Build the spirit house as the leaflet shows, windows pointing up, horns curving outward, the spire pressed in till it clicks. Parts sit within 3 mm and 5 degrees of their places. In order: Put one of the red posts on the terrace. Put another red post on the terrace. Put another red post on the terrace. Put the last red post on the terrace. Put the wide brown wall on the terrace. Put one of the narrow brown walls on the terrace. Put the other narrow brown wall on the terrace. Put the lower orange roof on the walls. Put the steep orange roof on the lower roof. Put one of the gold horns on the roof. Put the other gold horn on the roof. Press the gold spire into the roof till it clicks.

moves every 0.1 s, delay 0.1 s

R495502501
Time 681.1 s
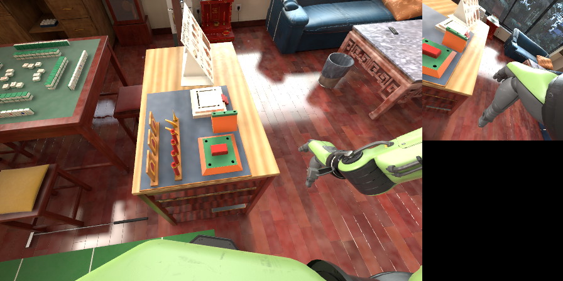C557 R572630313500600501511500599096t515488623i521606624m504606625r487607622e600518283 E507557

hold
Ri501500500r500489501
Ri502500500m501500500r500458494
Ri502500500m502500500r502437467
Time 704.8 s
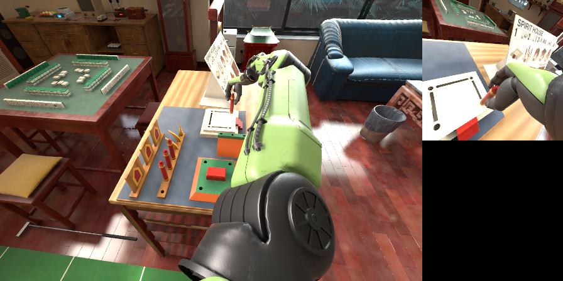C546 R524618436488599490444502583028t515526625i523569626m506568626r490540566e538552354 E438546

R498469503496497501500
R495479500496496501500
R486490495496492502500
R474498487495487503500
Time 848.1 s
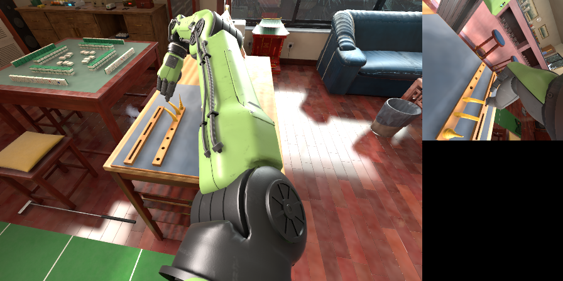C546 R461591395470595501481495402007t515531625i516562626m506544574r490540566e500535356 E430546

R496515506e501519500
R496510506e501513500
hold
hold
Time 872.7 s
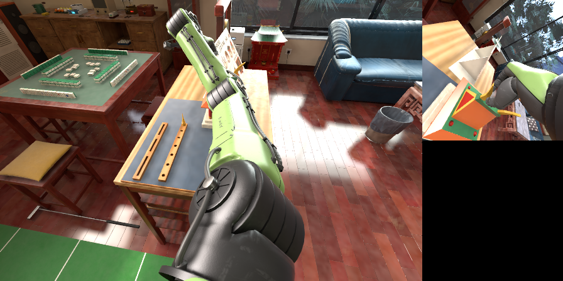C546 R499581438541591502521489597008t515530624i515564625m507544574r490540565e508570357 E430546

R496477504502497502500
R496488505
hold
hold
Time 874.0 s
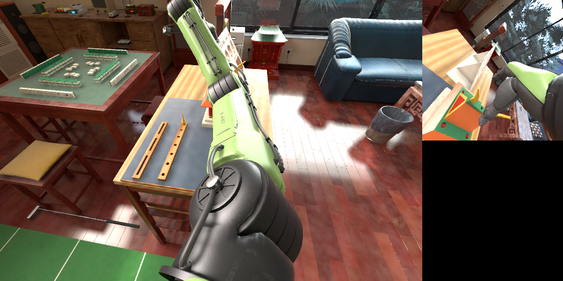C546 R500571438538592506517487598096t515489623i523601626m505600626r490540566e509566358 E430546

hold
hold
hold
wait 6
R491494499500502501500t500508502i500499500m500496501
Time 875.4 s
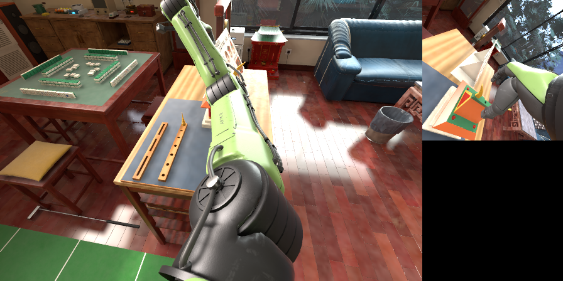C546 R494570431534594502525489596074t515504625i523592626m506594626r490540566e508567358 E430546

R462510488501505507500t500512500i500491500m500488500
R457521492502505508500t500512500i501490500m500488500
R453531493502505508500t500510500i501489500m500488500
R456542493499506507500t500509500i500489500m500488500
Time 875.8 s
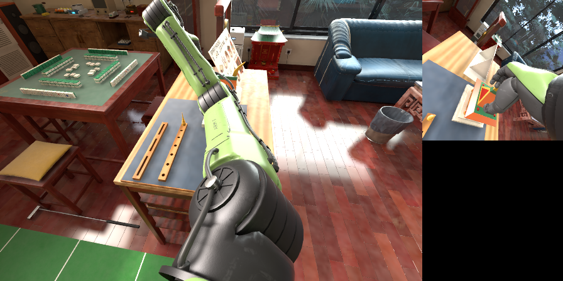C546 R477580423521598501535491593046t515518625i524580626m506578626r490540566e500575356 E430546

R462551493497507504500t500509500i500488500m500489500
R472557493495508501500t500503500i500494500m500494500
R480559494494507499500t500504500i500494500m500497500
R483561499495505498500t501504499i500496499m500497499r500500499
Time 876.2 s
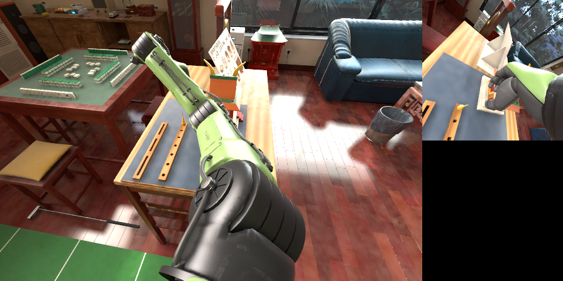C546 R468601418518598494544497590030t515524625i524570626m506568626r490540566e496583353 E430546

R485561503t500502500m500499500r500500501
R488558505t500501500i500499500
R490551506r500500501
R491541506
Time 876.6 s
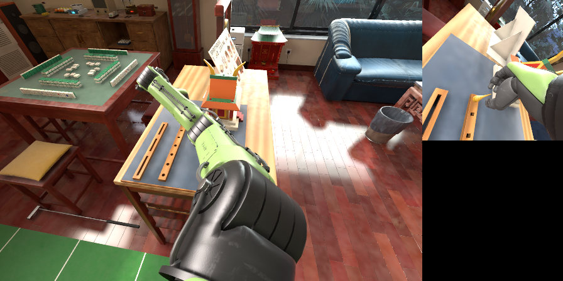C546 R466628417519598491547499588025t515527625i524567626m506567626r490540567e495594347 E430546

R491532505
R491524505
R491518505
R492511506500500500500
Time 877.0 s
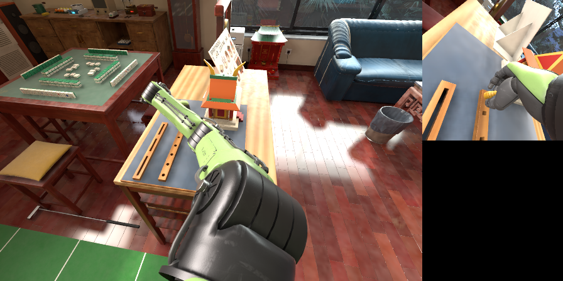C546 R466639416519598491546500589025t515527625i524567626m506567626r490540567e494598345 E430546

R491505506
hold
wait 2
Rt500506500i500494500m500494500
hold
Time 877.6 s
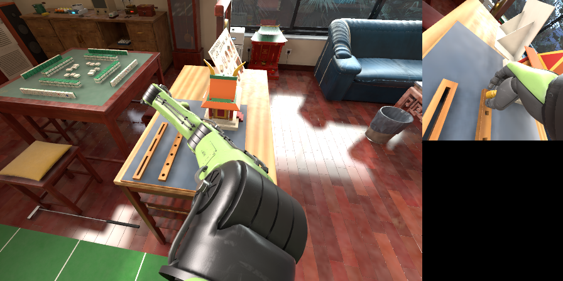C546 R466640417518598491546500589025t515527625i524567626m506567626r490540567e494598345 E430546

Rt500506500i500494500m500494500
Rt500506500i500494500m500494500
Rt500501500i500494500m500494500
Rt500503499i499498499m500498499
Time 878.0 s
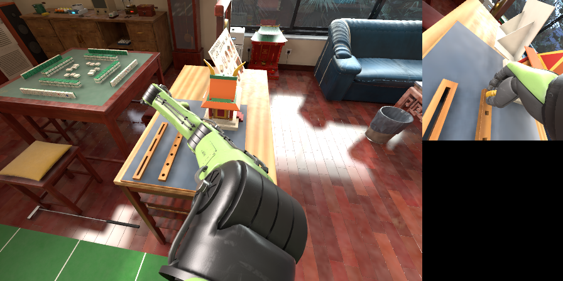C546 R466639417518598491546500589012t515532625i524560626m506560626r490540567e494598345 E430546

Rt501508497i499497498m500497497r500500498
Rt501510497m500498498r500500497
Rt500508498r500500497
Rr500500497
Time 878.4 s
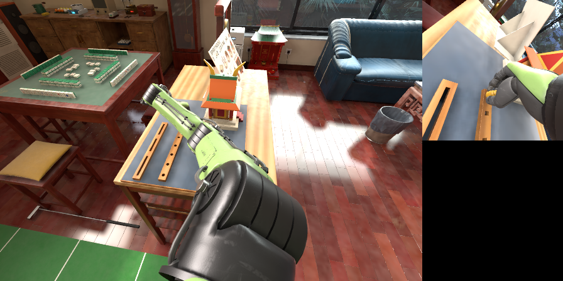C546 R466640417518598491546500589011t515533624i524559625m506560626r490540564e494598345 E430546

R492498505r500500497
R492491505500500499500
R492481506m500496498r500501498
R493472506500501499500
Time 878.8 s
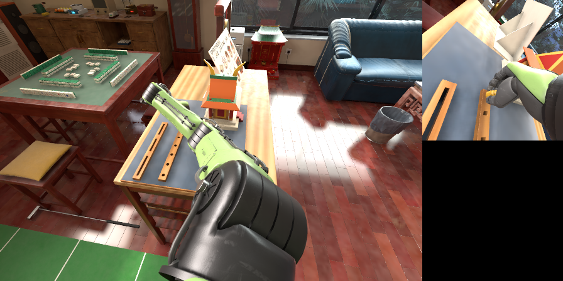C546 R466636416519598491546499589011t515533625i524559625m506560626r490540561e495596346 E430546

R496461506500502499500
R501451507500502498500t501507498r500501499
R506446508500502498500
R510445510501502499500
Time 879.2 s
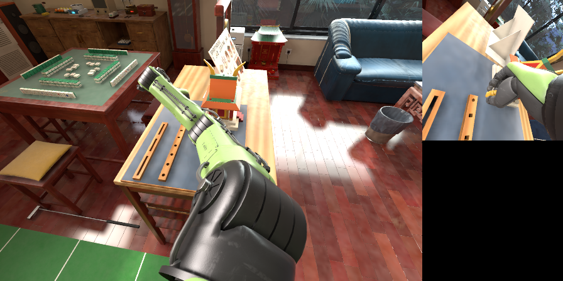C546 R468621417520598491548499588011t515533625i524559625m506560625r490541560e495591349 E430546

R511445513502501500500
R512445517504500501500
R515445520506499501500
R520445520506500501500
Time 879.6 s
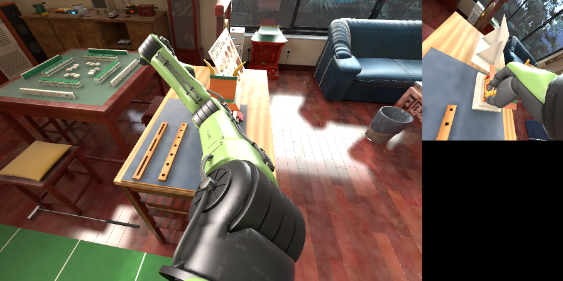C546 R476597421520598494549496587011t515533625i524559625m506560625r490542559e499581354 E430546

R527447519505502502500
R533450517504503502500
R538457515502504502500
R541468513499506502500
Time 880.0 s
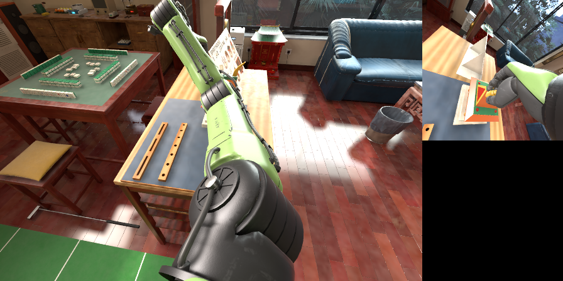C546 R492572428516599501552490585011t515533625i524559625m506560625r490542559e507567358 E430546

R538482512497507502500
R531495513497506502500
R522508515497505501500
R514520518497503500500
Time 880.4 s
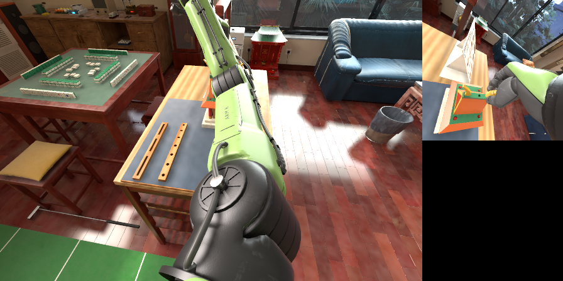C546 R507567431513599496559495581011t515533625i524559625m506560625r490542559e511561358 E430546

R507527517497502499500
R501527513497502498500
R497523509498502498500
R496518507498501499500
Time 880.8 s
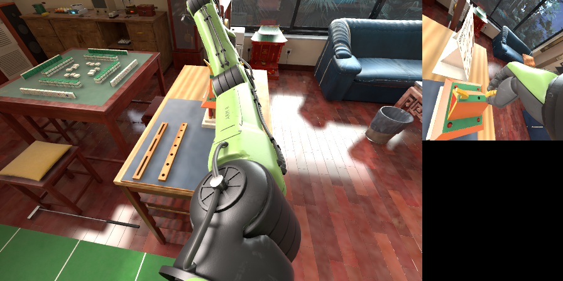C546 R512577435513599491562499578011t515533625i524559625m506560625r490542559e511562358 E430546

R496511506499501499500
hold
R497500505
hold
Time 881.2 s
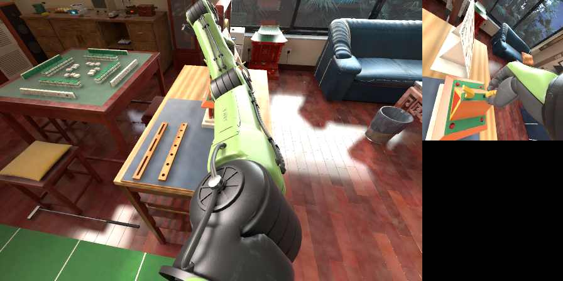C546 R512583436515598489564499577011t515533625i524559625m506560625r490542559e510563358 E430546

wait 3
R496500505500500501500
R495501505500501501500
R496503505500502501500
R497505505500502500500
R497505505500502500500
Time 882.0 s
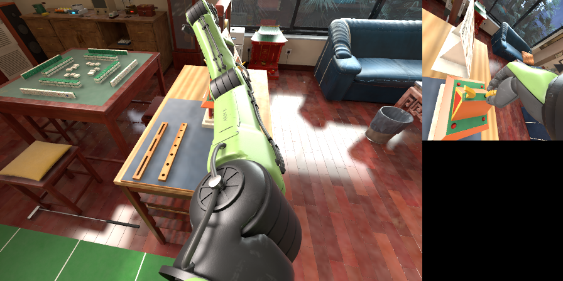C546 R512584436513598488565500576011t515533625i524559625m506560625r490542559e510564358 E430546

R497505505500502500500
R497504505500502500500
R497504505500502500500
hold
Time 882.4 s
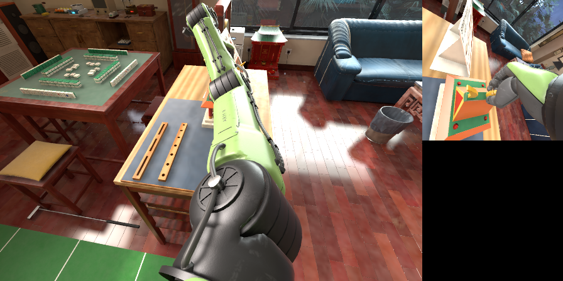C546 R512586436513598488567500574011t515533625i524559625m506560625r490542559e509564358 E430546

hold
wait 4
Rt501510497i499496499
R497500505t502518494i498492497m500492497
R497502505t503527489i497487495m500487494r500500499
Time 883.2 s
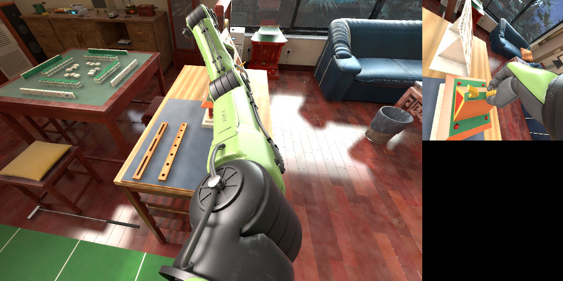C546 R512587436513598488568500574011t515534624i524559625m506560625r490542559e509564358 E430546

R497504505t503528488i497486495m499486494r500500498
R496505505499500500500r500501497
R496507506
R497509508498501499500
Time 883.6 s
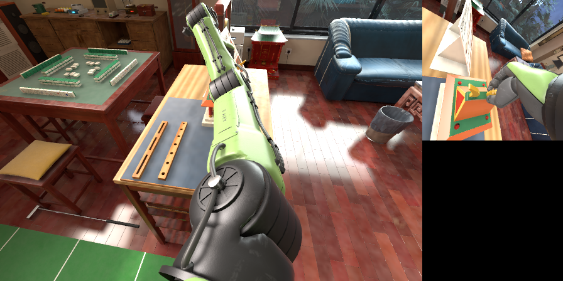C546 R512586436512599488568500574008t515535624i523559625m505559625r490543557e510564359 E430546

R497510507
hold
hold
R497507508
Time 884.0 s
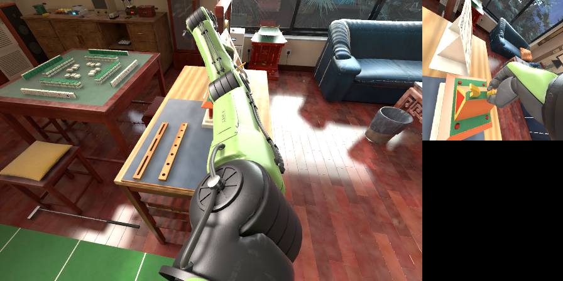C546 R512588436513598488568500573008t515536624i523559625m505559625r490543556e509565359 E430546

R497504508499500500500
R497502507
R497500507
R497500506500500500500
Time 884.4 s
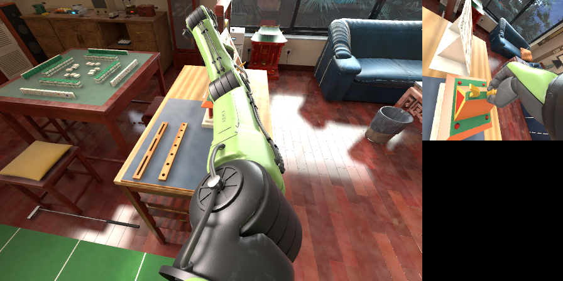C546 R512587436513598488568500573008t515536624i523559625m505559625r490543556e509565358 E430546

R497500506
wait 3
Rt502514496i499493498m501493497
Rt499500500i500499500m500499500
Rt500499500i500502500m500501500
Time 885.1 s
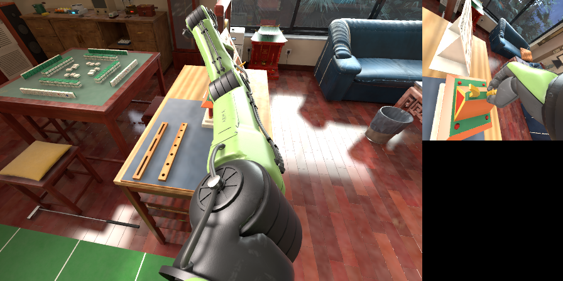C546 R512587436513598488568500573010t515534624i524559626m505559626r490543556e509565358 E430546

Rt500498500i500503500m499503500
Rt500497500i499504500m500504500
Rt500494500i500507500m500507500r500499502
Ri500505500m501505500r500499505
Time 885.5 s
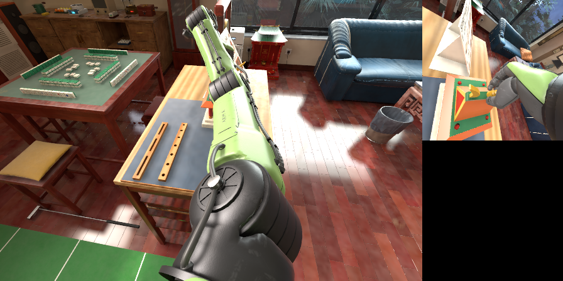C546 R512588436513598488568500573016t515531624i523563626m505563626r490543556e509565358 E430546

Rr500499505
Rr500499506
Rr500499505
R497494505m501500499r500499504
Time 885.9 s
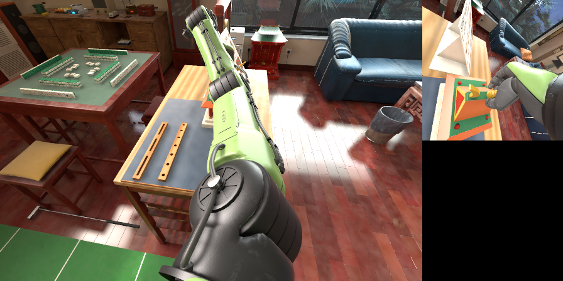C546 R512588436513598488568500573025t515527624i524567626m506567626r490541564e509565358 E430546

R497486505501499501500
R498476504503498502500
R498469504504497502500
R498466503505497502500
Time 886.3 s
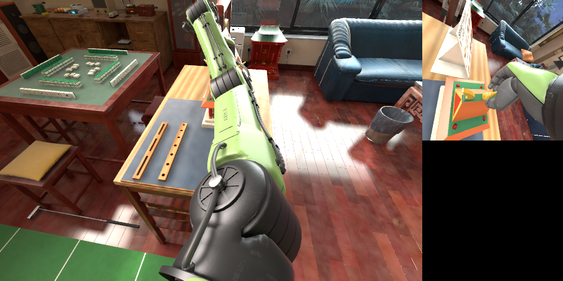C546 R512579436511599492566499575025t515527624i524567626m506567625r490541566e511562358 E430546

R498465503506497502500
R498464503506496503500
R498464502507496503500
R498469502507497502500
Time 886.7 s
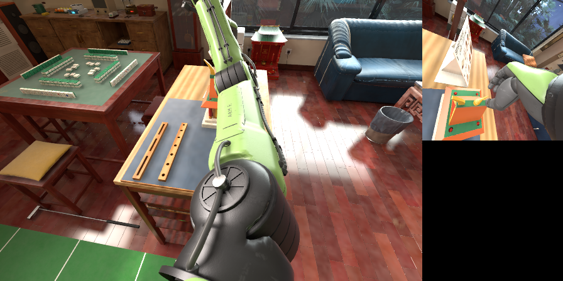C546 R512566436507600500562495578025t515527624i524567626m506567625r490541566e513559358 E430546

R498475502505497502500
R498483503503498501500
R497492504502499500500
hold
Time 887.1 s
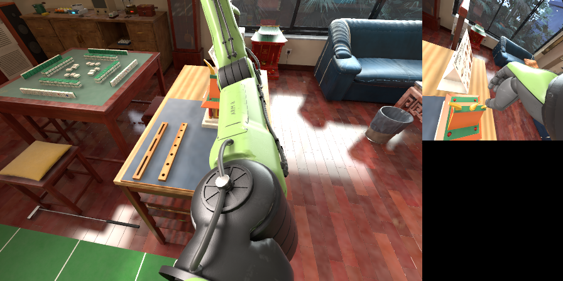C546 R512557435505600507560491580025t515527624i524567626m506567625r490541566e514557358 E430546

hold
hold
R497498503
hold
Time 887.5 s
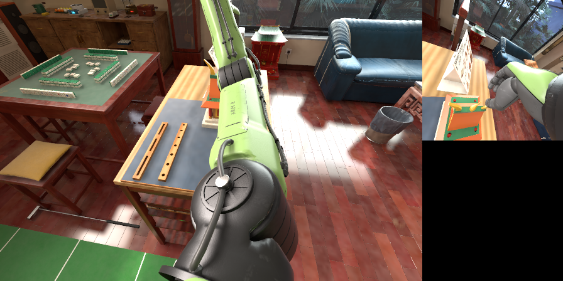C546 R512557435505600508560491580025t515527624i524567626m506567625r490541566e514557358 E430546

hold
hold
hold
hold
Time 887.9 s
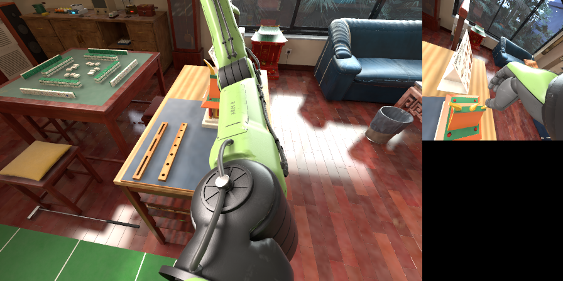C546 R512557435505600508560491580025t515527624i524567626m506567625r490541566e514557358 E430546

done
